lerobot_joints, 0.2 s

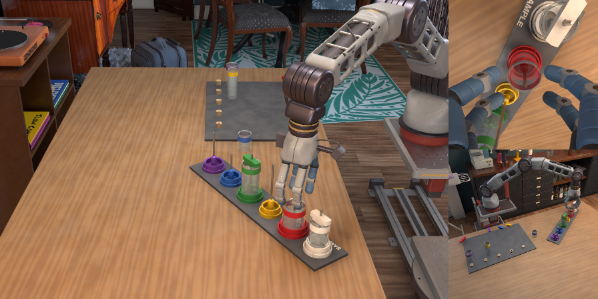R joints -50 50 54 -1 75 -14, 781 552 102, 2 0 -100, 44 90 1, 51, tips 19 -34 146, 18 33 146, -18 33 146, -18 -33 146. Torso joints 344. Base. Camera 943 1577 772, -1 -88 -48, -100 0 1
{"j1.pos": -49.5, "j2.pos": 50.1, "j3.pos": 53.9, "j4.pos": -1.1, "j5.pos": 75.1, "j6.pos": -14.1, "grip.pos": 40, "thumb_x.pos": 18.9, "thumb_y.pos": -33.9, "thumb_z.pos": 146.1, "index_x.pos": 18.4, "index_y.pos": 32.8, "index_z.pos": 145.9, "middle_x.pos": -18.4, "middle_y.pos": 32.9, "middle_z.pos": 146.4, "ring_x.pos": -18.4, "ring_y.pos": -33.2, "ring_z.pos": 146.1, "t1.pos": 344.4, "forward.pos": 0.0, "left.pos": 0.0, "turn_left.pos": 0.0}

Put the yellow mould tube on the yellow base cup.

{"j1.pos": -48.1, "j2.pos": 46.3, "j3.pos": 54.3, "j4.pos": -1.1, "j5.pos": 78.5, "j6.pos": -15.6, "grip.pos": 42, "thumb_x.pos": 18.1, "thumb_y.pos": -35.1, "thumb_z.pos": 146.1, "index_x.pos": 18.4, "index_y.pos": 34.6, "index_z.pos": 145.9, "middle_x.pos": -18.4, "middle_y.pos": 34.4, "middle_z.pos": 146.4, "ring_x.pos": -18.4, "ring_y.pos": -34.2, "ring_z.pos": 146.1, "t1.pos": 344.4, "forward.pos": 0.0, "left.pos": 0.2, "turn_left.pos": 0.0}
